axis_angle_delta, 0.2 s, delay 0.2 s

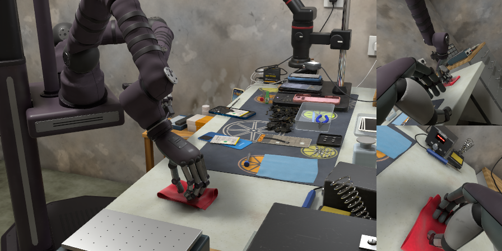R 201 -781 15, 4 1 -100, 62 -79 1, 24, tips 15 23 139, 21 62 140, 4 62 140, -13 62 136, -28 65 121. L 225 -434 75, -17 -65 -74, 9 74 -67, 30, tips 15 -20 140, 21 -65 141, 4 -65 141, -13 -65 136, -27 -68 121. Camera -153 -1778 564, 32 88 -34, 94 -35 -3

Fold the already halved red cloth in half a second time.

right position: -0.2 0.3 -0.1; rotation: 0.93 0.35 -0.10 0.1; gripper: 2.7; thumb: 0.0 -0.2 0.0; index: 0.0 0.1 0.0; middle: 0.0 -0.1 0.0; ring: 0.0 0.0 0.0
left position: 0.0 0.0 0.0; thumb: 0.0 -0.1 0.0; index: 0.0 0.0 0.0; middle: 0.0 0.0 0.0; ring: 0.0 0.0 0.0; little: 0.0 0.0 0.0
